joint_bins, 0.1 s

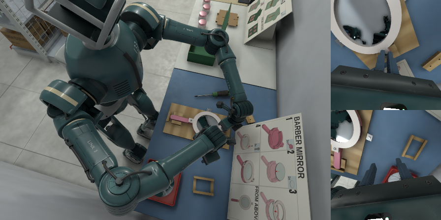R joints 103 24 -112 91 -78 74 13, 484 -92 135, 0 0 -100, 76 -65 0, 52. L joints 85 19 -102 68 -89 76 17, 551 107 47, -1 0 -100, 53 85 0, 8. Torso joints 408. Base. Camera 428 -308 856, -20 40 -89, 89 46 1

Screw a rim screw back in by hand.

128 128 128 128 128 128 128 121 128 129 128 131 126 127 85 12 128 128 128 128
